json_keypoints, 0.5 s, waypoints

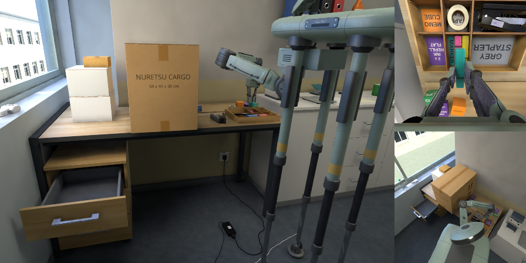R 652 -188 851, 2 1 -100, 30 95 1, 18. Base. Camera -552 1018 1194, 79 -51 -33, -53 -85 2
{"arm": {"points": [649.8, -189.2, 971.4, 645.9, -206.4, 851.2, 657.4, -169.9, 851.7]}, "base": [0.0, 0.0, 0.000]}

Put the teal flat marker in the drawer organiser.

{"arm": {"points": [617.3, -204.3, 953.4, 613.1, -219.3, 833.3, 622.9, -188.4, 833.5]}, "base": [-0.1, 0.0, 0.001]}
